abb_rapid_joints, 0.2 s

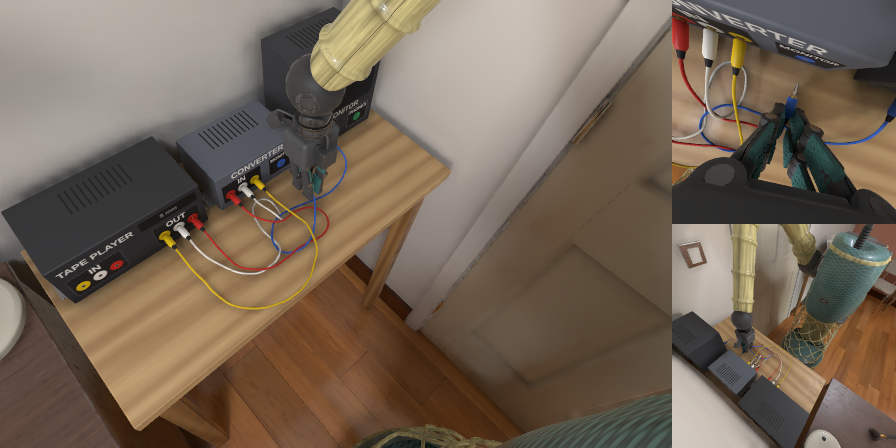R joints 137 12 13 113 -35 -30 32, 683 -187 46, 1 1 -100, 1 -100 -1, 10. Torso joints 575. Camera 326 152 679, 34 -42 -84, -68 -73 9
MoveAbsJ [137.4,11.6,12.7,113.1,-34.8,-29.7,32.0], vmax, fine, tool0;
g_MoveTo 10.2;
Set_torso [574.9];

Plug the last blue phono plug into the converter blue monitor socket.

MoveAbsJ [136.4,11.6,13.3,110.8,-34.3,-31.4,31.3], vmax, fine, tool0;
g_MoveTo 5.6;
